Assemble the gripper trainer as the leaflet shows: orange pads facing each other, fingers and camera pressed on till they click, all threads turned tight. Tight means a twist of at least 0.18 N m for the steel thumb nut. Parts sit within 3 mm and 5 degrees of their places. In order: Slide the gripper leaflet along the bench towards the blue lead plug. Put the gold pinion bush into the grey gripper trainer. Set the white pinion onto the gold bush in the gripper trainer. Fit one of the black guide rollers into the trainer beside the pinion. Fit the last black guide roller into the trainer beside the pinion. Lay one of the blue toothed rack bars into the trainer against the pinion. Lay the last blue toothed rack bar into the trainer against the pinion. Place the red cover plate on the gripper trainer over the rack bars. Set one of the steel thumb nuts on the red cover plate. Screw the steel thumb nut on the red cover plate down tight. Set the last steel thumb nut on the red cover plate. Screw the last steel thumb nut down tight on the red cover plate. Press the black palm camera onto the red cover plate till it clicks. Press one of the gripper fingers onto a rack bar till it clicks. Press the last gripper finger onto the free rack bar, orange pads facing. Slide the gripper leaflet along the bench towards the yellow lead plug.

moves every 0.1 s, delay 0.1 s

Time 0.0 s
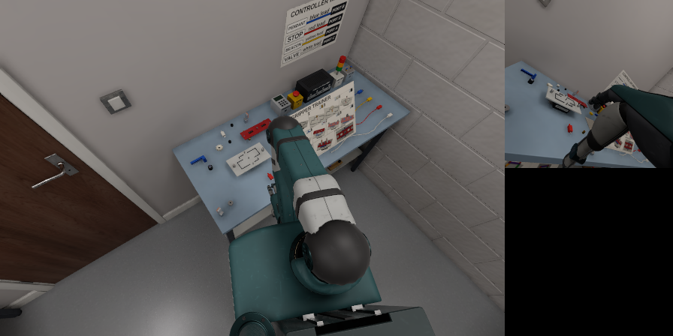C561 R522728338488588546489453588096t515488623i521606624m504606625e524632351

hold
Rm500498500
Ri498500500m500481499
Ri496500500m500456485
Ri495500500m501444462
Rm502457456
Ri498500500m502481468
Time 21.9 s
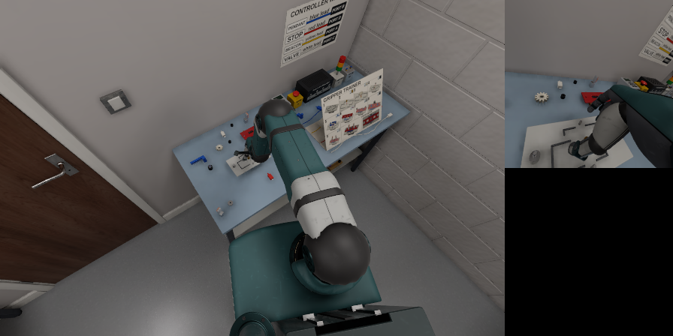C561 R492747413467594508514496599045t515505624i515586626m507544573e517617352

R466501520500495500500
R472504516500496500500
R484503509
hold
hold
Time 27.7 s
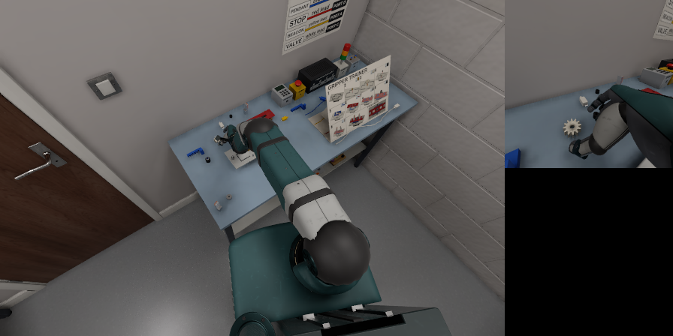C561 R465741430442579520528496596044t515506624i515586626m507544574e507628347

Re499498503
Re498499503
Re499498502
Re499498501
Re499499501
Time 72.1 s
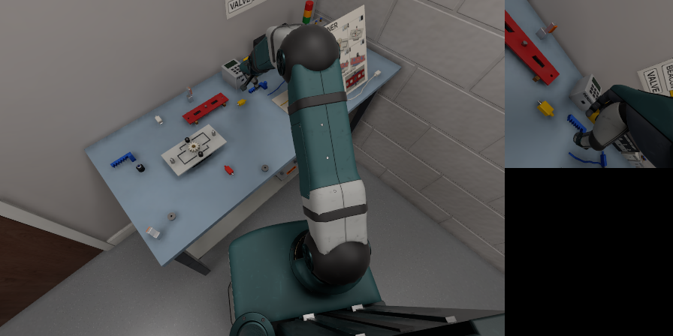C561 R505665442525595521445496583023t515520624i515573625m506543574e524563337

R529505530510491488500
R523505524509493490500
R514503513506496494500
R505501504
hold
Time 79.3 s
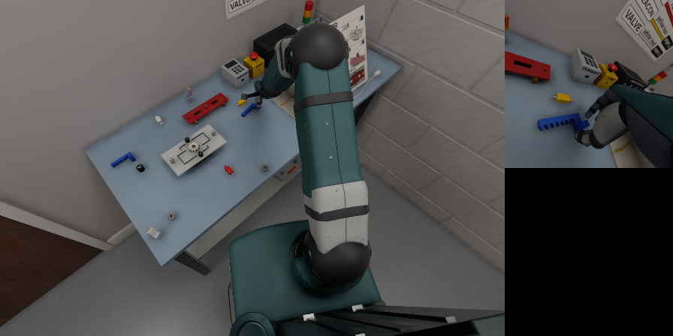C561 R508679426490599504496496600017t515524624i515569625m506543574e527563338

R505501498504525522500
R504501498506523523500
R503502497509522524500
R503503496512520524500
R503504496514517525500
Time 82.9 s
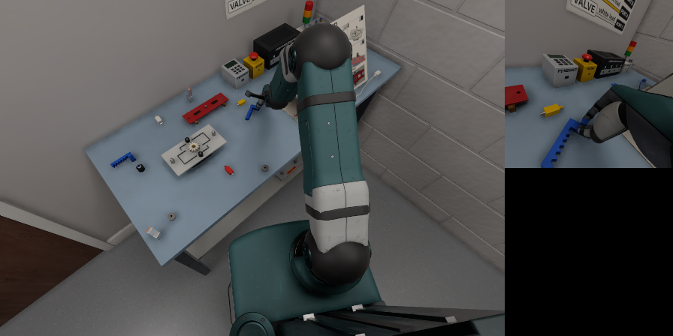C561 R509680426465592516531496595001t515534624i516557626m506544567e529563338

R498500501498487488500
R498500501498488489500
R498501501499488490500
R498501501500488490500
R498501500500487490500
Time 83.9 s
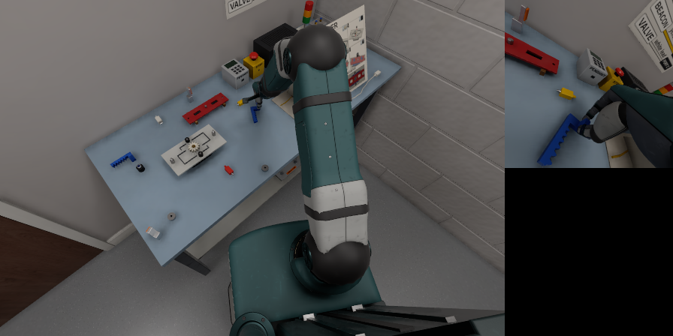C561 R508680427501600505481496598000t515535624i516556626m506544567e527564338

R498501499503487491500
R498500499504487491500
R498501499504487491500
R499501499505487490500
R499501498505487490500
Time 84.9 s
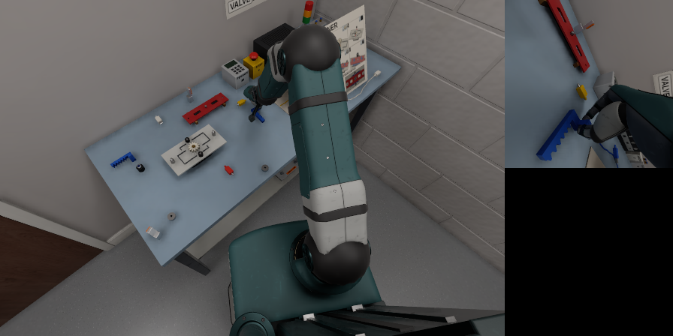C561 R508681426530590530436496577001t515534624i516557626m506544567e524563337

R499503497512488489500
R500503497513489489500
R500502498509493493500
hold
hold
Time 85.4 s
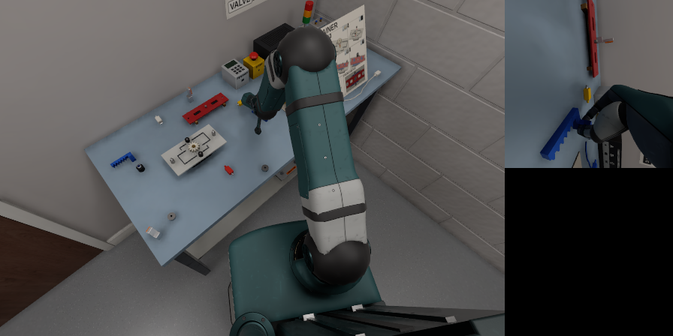C561 R507681426537575554421496561001t515534624i516557626m506544567e523564338

Rt501505499i501495498
Rt500502500i500498500
Rt500499500i500501500
Rt500497500i500503500
Rt500495499i499505499
Rt500488500i499513499m500500502
Rt500492500i499510500m500501504
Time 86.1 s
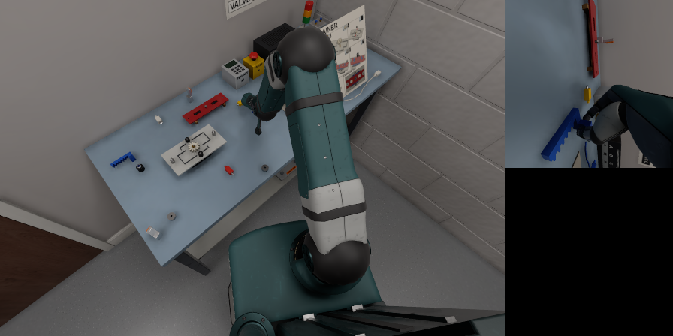C561 R508681426537575554421496561007t515531624i515561626m506544566e523565338

Rt501496500
Ri500501500m500501504
hold
R500500501498501501500
R501499502492507507500m500500502
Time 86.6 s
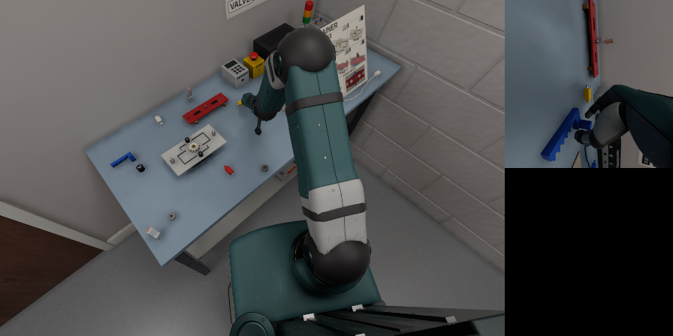C561 R507681426537576554421496561017t515525624i515569626m507545572e523565338

R501497503485514514500
R502496504483519517500
R502496504484521517500m500499501
R502497503487522517500
R502498503489523518500
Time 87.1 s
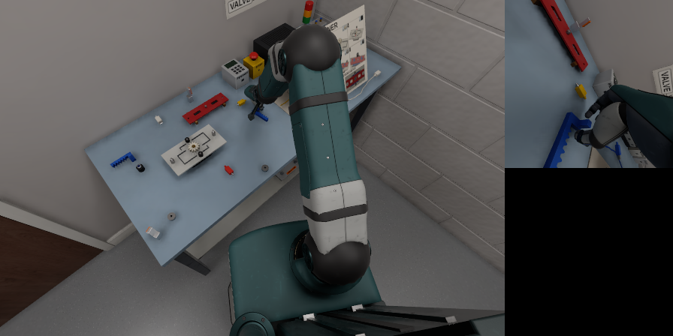C561 R508681426525594522445496583017t515525624i515569626m507544574e525563337

R503498503491524518500
R503498502493524518500
R504498501496524518500
R504498501498524519500
R504499500499524519500
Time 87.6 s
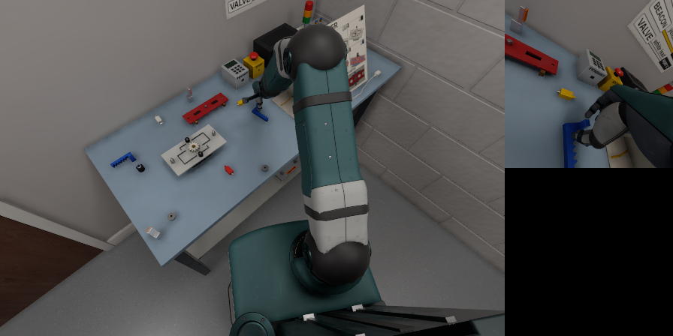C561 R508680427496600504489495599017t515525624i515569626m507543574e527563338

R504500499500524520500
R504500498503523520500
R504501498505522521500
R503501497507521522500
R503502497509520522500
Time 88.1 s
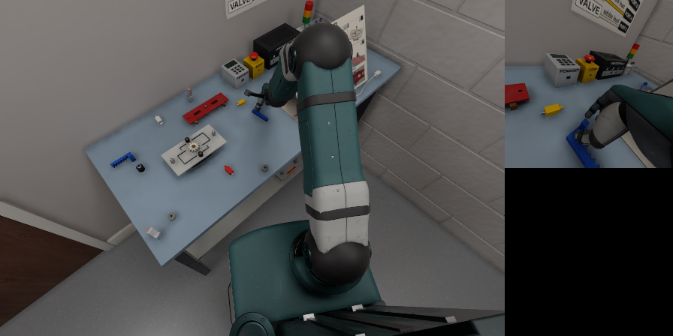C561 R509679427462591518534495594017t515525624i515569626m507543574e529563338

R503502497511518523500
R503503497513516523500
R502504496516513523500
R502504496516510522500
R501502498510506514500
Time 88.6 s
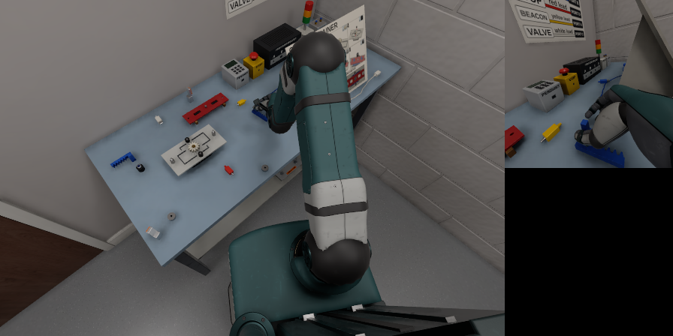C561 R509679426439560552562496578017t515525624i515569626m507543574e529569342

R501501500504502505500
R500500500
hold
R500500500t500505500i500494500
R501500500
R502501500i500494500
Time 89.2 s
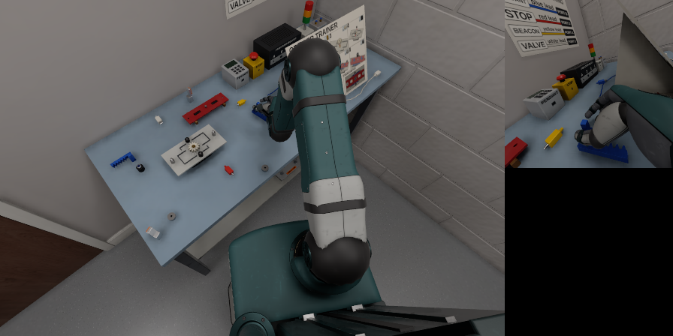C561 R509679426436551558565496576016t516525624i515568626m507543574e529573344

Rt500504500i501494500
Rt500504500i501494500
Ri501494500
Rt499504500i500494500
Rt499504500i500494500
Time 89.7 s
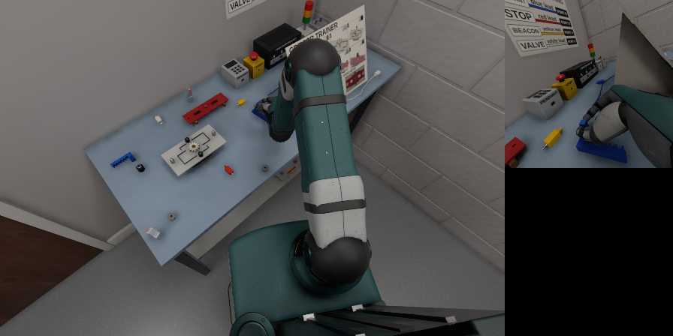C561 R510680426437551558566496575004t516532624i516559626m507543574e529573344

Rt499501500i500497499
R500500500t500505498i501494497m500500498
Rm500500497
Rt501508498i501493498m500500497
Rm500500497
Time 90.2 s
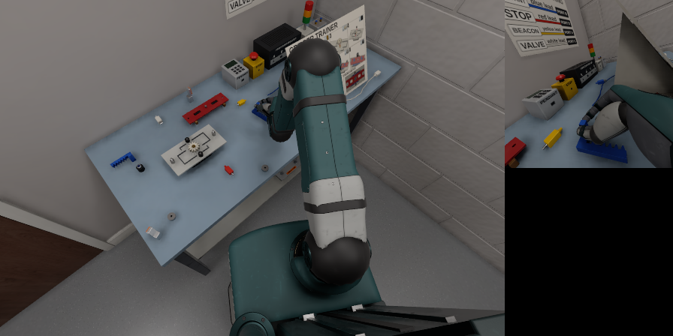C561 R510680426437551558566496575002t515533624i516556625m507544572e529573344

Rm500500497
Rm500500497
R500500500499499498500
R499499502493496490500m500500498
R498499503486492482500
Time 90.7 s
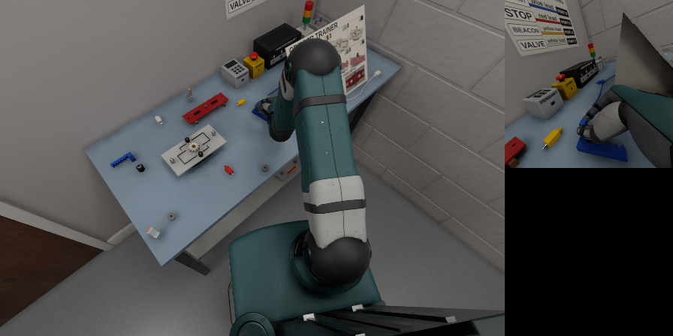C561 R510680426437552557565496576001t516534624i516556626m507544568e529573344

R498499503485489479500
R499499502487488481500
R499499502490488483500
R499499503492488485500
R498499502493488486500
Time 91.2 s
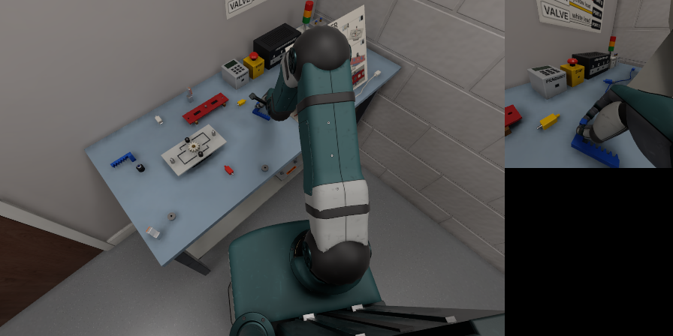C561 R509680426452582531548495588001t517534625i516556626m507544567e529564339

R498499502494488487500
R498499502496488488500
R498500502497488488500
R498500502497488489500
R498500501497488489500
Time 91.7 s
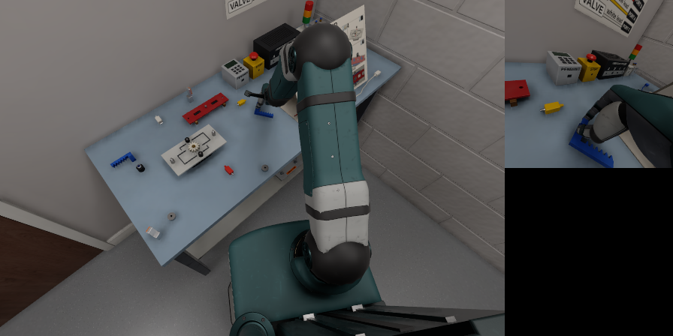C561 R509680427469594513526495597000t516534624i516555626m507544567e529563338

R498500501498488489500t499506498
R498500501499488490500
R498500501500488490500
R498500500500488490500
R498501500501488491500
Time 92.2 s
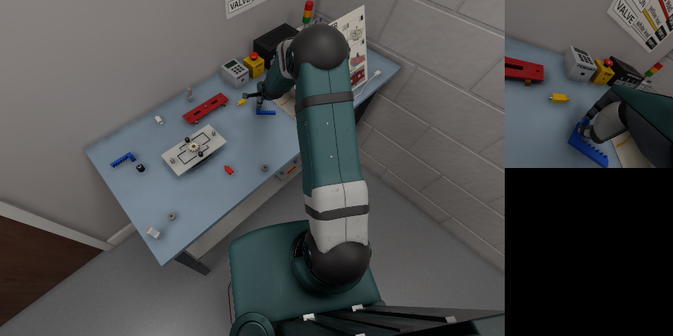C561 R509680427487599504502496600000t515535624i516555626m507544567e528563338

R499501500501488491500
R499501500501488490500
R498501500502488491500
R498501500501493495500
hold
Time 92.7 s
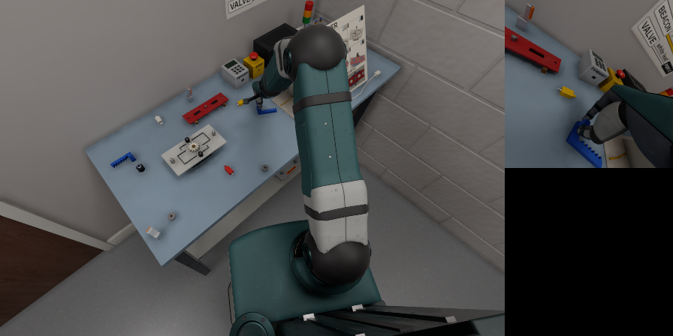C561 R509680427502600505480496598001t515534624i516556626m507544567e527564338

hold
R500496500t501508498i501491497
R498489498t501513496i502486495m500501499
R490477491500499501500t502517495i503483494m500501498
R481468481500498501500i503483493m500500497
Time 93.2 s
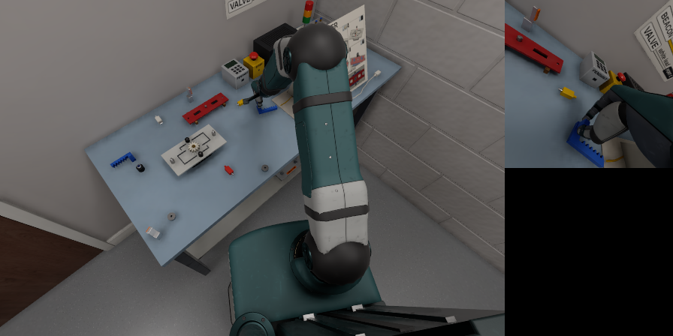C561 R508678426505600505476496597001t515534624i516556626m507544567e527562337

R474468474500496502500m500500497
R468475469499495502500
R465481467499495502500
R464484466499494502500
R463487465499494502500
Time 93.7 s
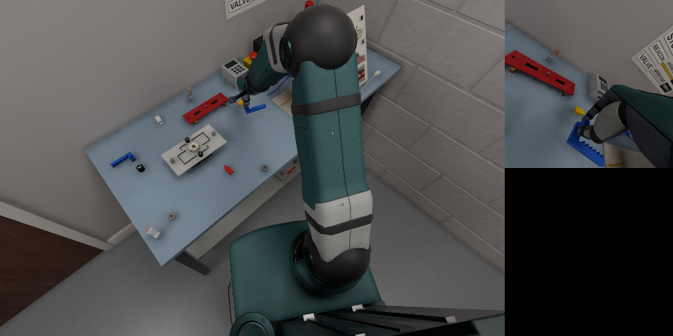C561 R494664412501600505469495595001t515534625i516555626m507545563e523549324

R462490464498493502500
R462492463498493501500
R462493463499493502500
R462495462499492502500
R461497462499492502500
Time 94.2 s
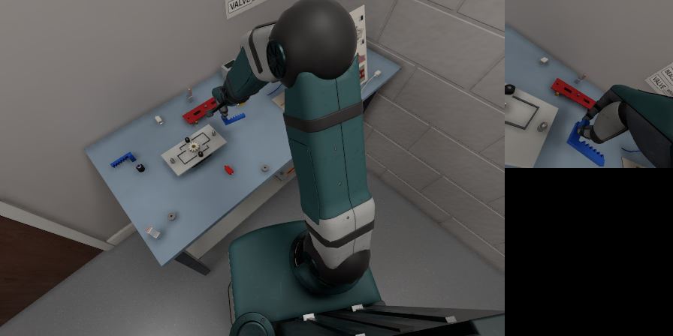C561 R474658393498600504457496590001t515534625i516555626m507545563e517542313

R461499462498492502500
R462502462498492502500
R462504462498491502500t503517494i503484494m500501499
R462506463498491502500
R467508467499493502500
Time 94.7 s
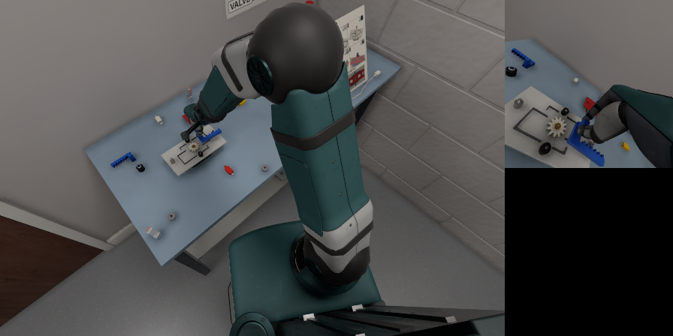C561 R453658373494600501443496582001t515534625i516555626m507545563e511540305

R474509473499494501500
R485506484
R494502494
R498500498500500501500
hold
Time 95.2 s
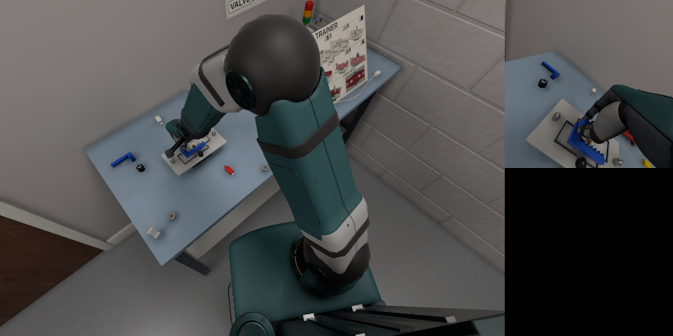C561 R443662362493600499437496577001t515534624i517555626m507546562e506542303

hold
R500502501499501501500
R501505502499502502500
R502505502499502501500t504517494
R501504501
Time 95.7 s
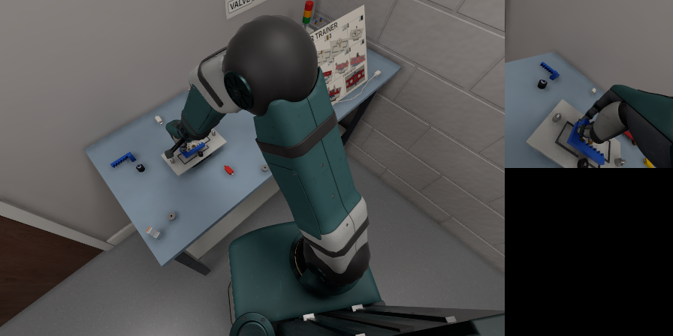C561 R442663363491600499438495578001t515534624i517555626m507546562e505542304

R500503500
R499503499
R499504499
R500506500
R500507500
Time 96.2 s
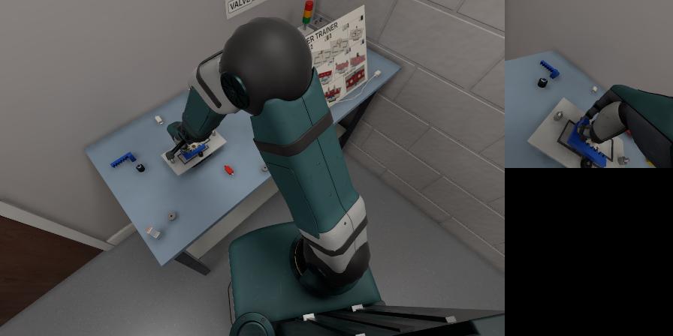C561 R442665363491600498439496579001t516535624i517556626m507546562e504543305

R500507500
R499505499
R498502498500499500500t502515495i502482493
hold
R499502499
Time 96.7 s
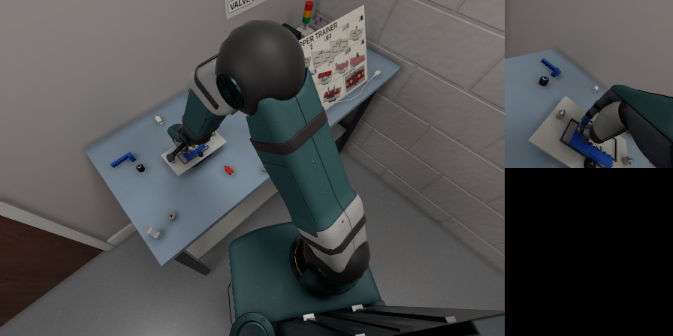C561 R442667363491600498438496579001t517535624i517556626m507546562e503544306

hold
hold
R500497499
R500492499
R500488499
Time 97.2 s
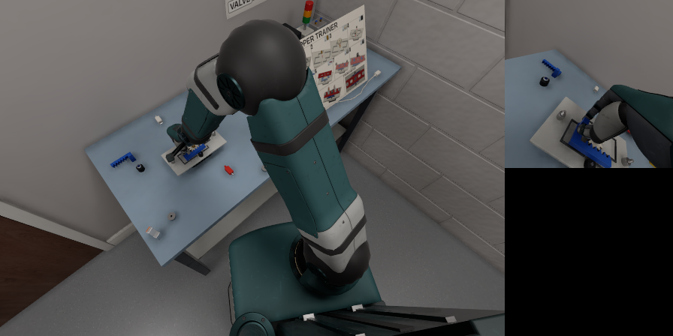C561 R442666362491600498438496578001t516535624i516556626m507545562e503544306

R500487500
R500491501
hold
hold
R500501499504496499500
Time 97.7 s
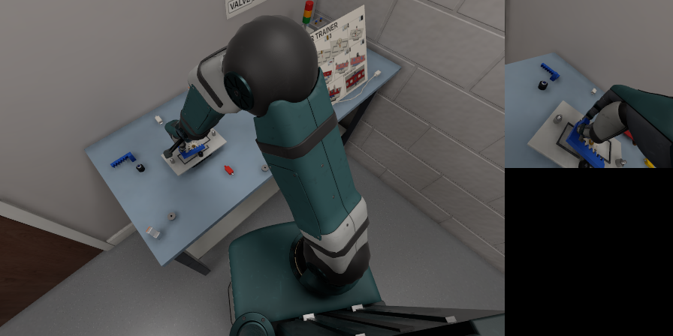C561 R442662362491600498438496578001t517535624i516556626m507545562e505542303

R501502499508492499500
R501503499509491498500
R501504498508492498500
R500502499505495499500
hold
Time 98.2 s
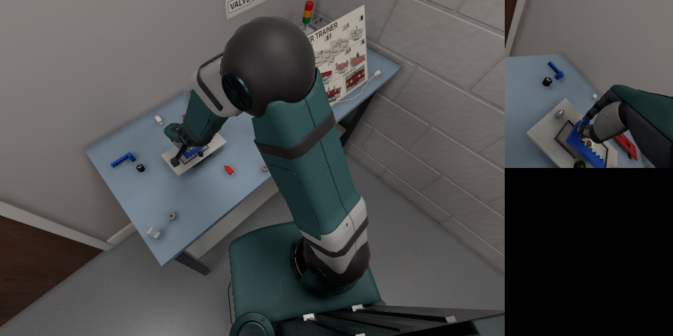C561 R442663362494599510428488568001t517535624i516556626m507545562e505542303

R501500500
hold
R500500500
Rt500515495
R500501500
R500504500499500499500
R500505501498500498500
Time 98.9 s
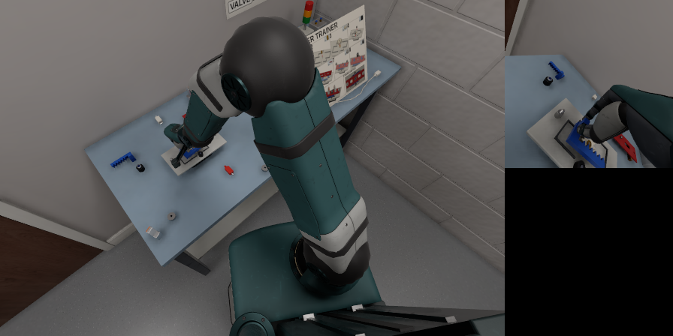C561 R442663362494599511427488568001t516535624i516556626m507545562e505542304

R500505501
R500503501
R499502500
R499502499
R500503500
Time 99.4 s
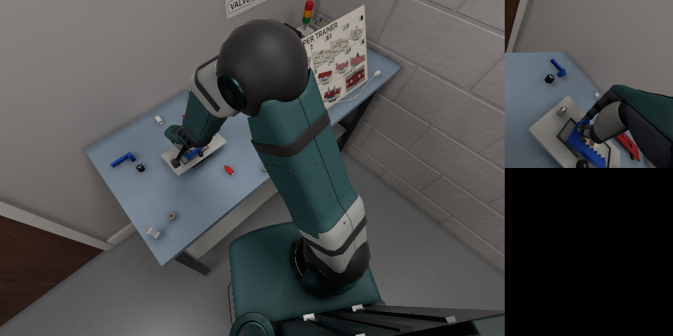C561 R442666362495599509427491568001t516535624i516556626m507545562e503544305

R501503501
R502503502
R501503501
R499502499
R499501498
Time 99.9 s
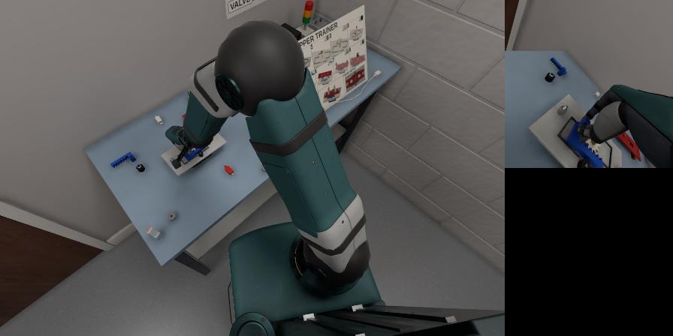C561 R442667363495599509427490568001t516535624i516556626m507545562e503544306

hold
hold
R499501501
R498502502
R498502502i503481492
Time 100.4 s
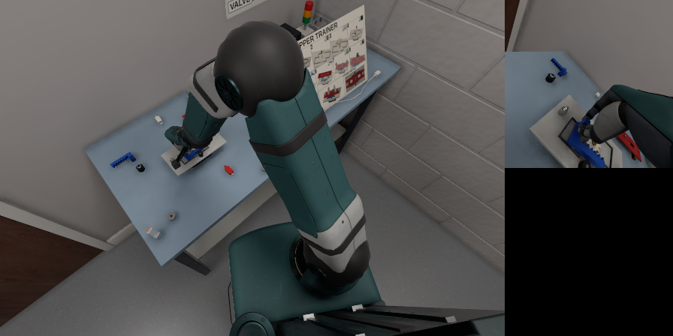C561 R441667362495600509427491568001t515535624i516556626m507545562e502544306

R498502501
R499503500
R500503499
R501503499
R501503499
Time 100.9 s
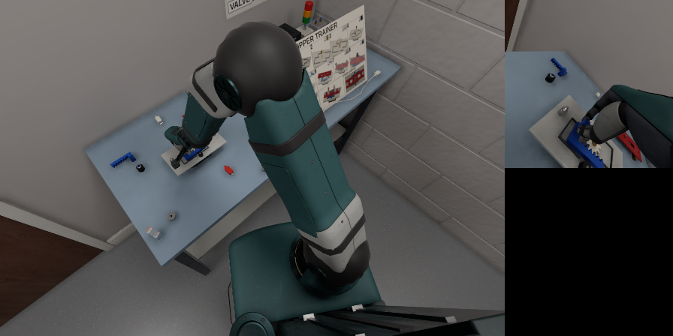C561 R441667362495599509427490568002t516533624i516554626m507545562e502545306

hold
hold
R500502499t501508498i502491497
Rt500499500i500499500
R500501499t500498500i500502500
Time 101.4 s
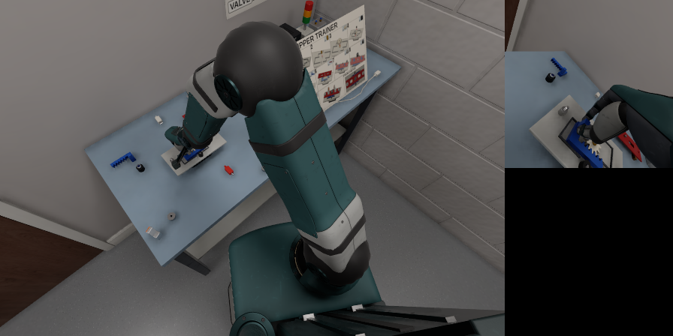C561 R441667362495599509427490568002t516533624i516555626m507545562e502544306

Rt500496500i499504500
Rt500495500i499508499m500500502
Rt500495500i499508499m500497504
R500499500t500499500i500505500m500498508
Ri500501500m500499504
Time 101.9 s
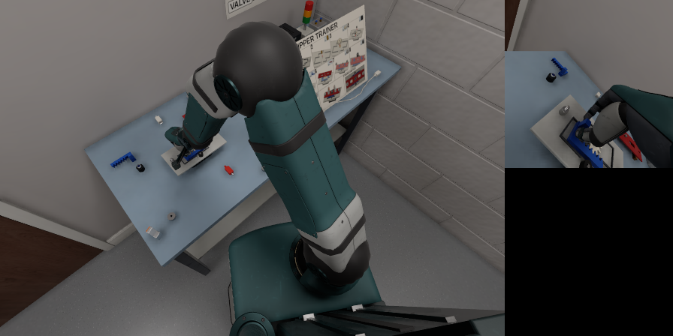C561 R442668362495599509427491568011t516528624i515564625m507544565e502545306

Rt500503500m500498504
Rm499500505
Rt499505500i500495500m499501506
Rt499505500
Ri500495500
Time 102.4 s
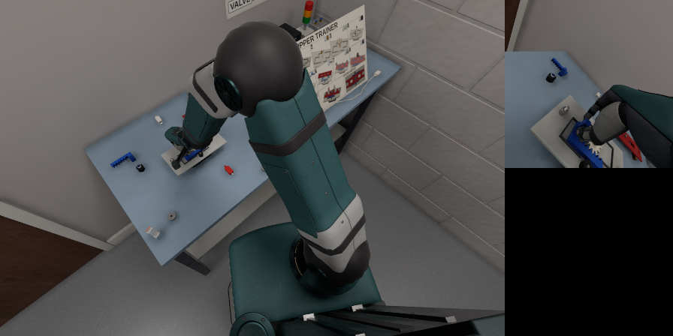C561 R442667362495599509427490568006t515532624i515562626m506543574e502544306

Rt500505500i501494500
Rt500499500i501495500
Rt500503499i500497499
Rt501509497i501492497m500500498
Rt502516495i502488495m500500497
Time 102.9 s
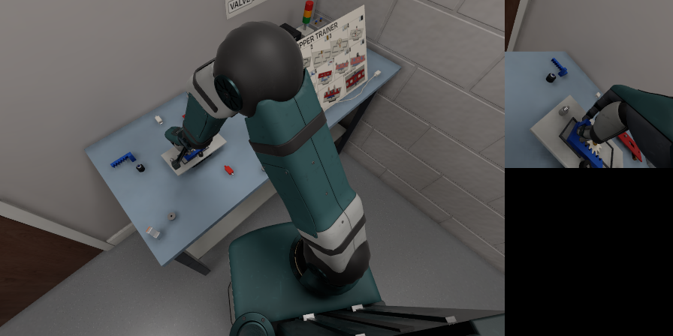C561 R442667362495599509427490568003t515533625i516557626m506544575e502544306

Rt502517494i503486494
Rt502517494i503486494m500500497
Rm500500497
Rt501516495m500500497
Rm500500497
hold
